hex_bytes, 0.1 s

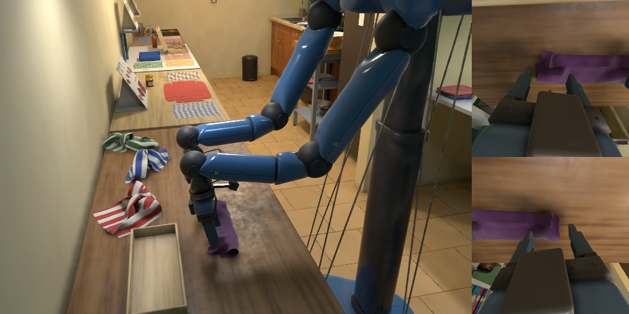R -112 673 1135, 20 98 5, -40 3 92, 70. L -75 673 940, 20 98 3, 1 -3 100, 70. Base. Camera 1540, -1 42 91, 100 2 0

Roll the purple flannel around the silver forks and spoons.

7ED7F67F57F28497254167E380A7F182883D8D4412800800800
